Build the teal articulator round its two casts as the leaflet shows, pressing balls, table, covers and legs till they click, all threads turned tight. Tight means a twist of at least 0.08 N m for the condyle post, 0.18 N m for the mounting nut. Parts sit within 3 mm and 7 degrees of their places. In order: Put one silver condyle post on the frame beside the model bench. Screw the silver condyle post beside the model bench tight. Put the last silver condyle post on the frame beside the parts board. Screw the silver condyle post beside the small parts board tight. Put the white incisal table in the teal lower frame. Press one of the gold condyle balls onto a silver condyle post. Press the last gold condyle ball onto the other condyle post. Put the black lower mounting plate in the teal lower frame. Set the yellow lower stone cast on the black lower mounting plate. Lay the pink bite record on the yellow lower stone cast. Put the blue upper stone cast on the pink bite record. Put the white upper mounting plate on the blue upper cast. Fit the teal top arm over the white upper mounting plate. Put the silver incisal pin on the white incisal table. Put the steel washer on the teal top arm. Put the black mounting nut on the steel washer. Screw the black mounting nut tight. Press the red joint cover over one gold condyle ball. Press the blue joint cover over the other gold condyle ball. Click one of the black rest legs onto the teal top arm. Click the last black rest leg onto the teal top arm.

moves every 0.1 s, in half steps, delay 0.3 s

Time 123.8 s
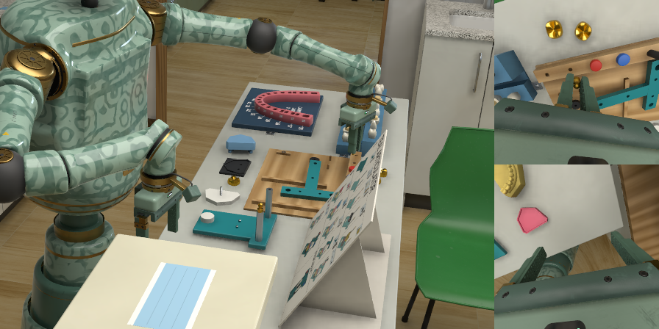C526 R465719601499600501461500408110e403665565 L579726740500600500441501419012e516660775

L416482400499462502500
L416490400499462502500
L414494398499462502500
L416496400499462502500
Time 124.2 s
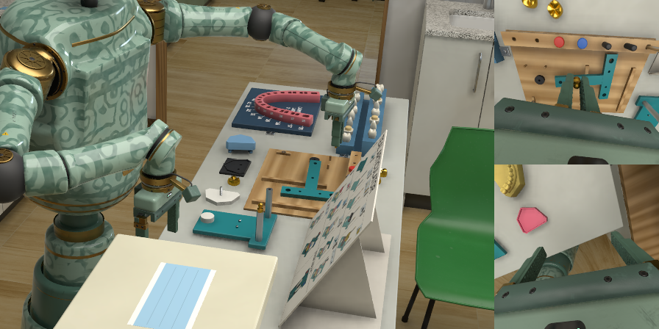C526 R465719601499600501461500408110e403665565 L564715722501600500467501406012e517653777

L416498400499462502500
L414500398499462502500
L418502401500462500500
L423506409500466500500
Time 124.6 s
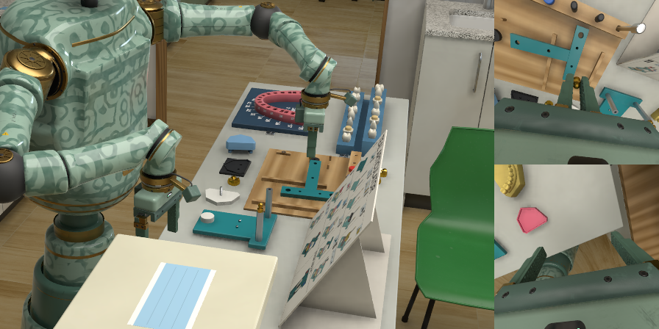C526 R465719601499600501461500408110e403665565 L546714700500600501495501400012e519650767

L442518431498474499500
L467528462498482499500
L486520486
L497506497
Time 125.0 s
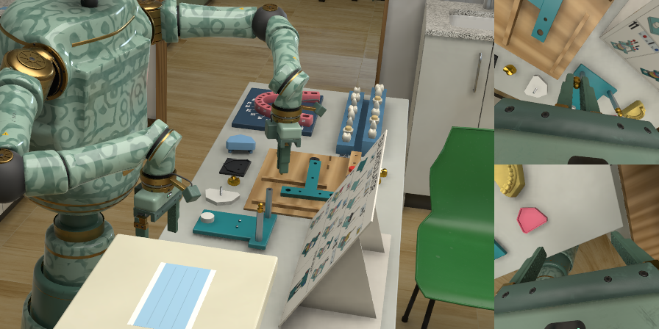C526 R465719601499600500461500408110e403665565 L528715678500600501522501403012e520646749

hold
hold
hold
hold
